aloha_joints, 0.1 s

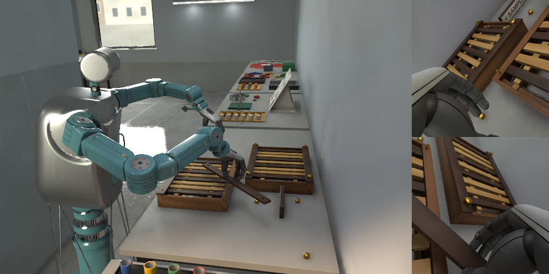R joints 80 44 -64 93 65 -66 16, 613 -193 105, 0 0 -100, 87 50 0, 25, tips 15 26 125, 24 66 126, 6 65 125. L joints 103 56 -92 106 76 -56 26, 567 213 138, 0 0 -100, -87 49 0, 39, tips 15 -20 125, 24 -73 126, 6 -74 126. Torso joints 230. Base. Camera 468 -1385 686, 4 94 -33, 100 -5 -4
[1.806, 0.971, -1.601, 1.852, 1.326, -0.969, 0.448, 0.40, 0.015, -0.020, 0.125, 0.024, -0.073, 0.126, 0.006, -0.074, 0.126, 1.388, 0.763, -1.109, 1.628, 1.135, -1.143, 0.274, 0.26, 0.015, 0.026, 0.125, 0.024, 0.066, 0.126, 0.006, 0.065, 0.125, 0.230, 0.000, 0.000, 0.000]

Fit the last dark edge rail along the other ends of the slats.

[1.805, 0.971, -1.601, 1.852, 1.326, -0.969, 0.448, 0.41, 0.015, -0.020, 0.125, 0.024, -0.074, 0.126, 0.006, -0.074, 0.126, 1.391, 0.697, -1.134, 1.674, 0.961, -1.222, 0.564, 0.10, 0.016, 0.044, 0.120, 0.023, 0.058, 0.124, 0.006, 0.057, 0.122, 0.230, 0.000, 0.000, 0.000]
